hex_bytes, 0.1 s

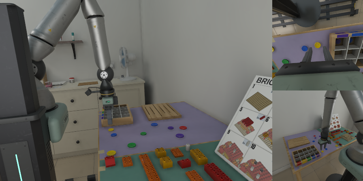R -145 315 841, 0 100 0, -14 0 99, 37. Base. Camera 369, -1 21 98, 100 6 0

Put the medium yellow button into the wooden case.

7FB7FB83A800800800A8C800800800
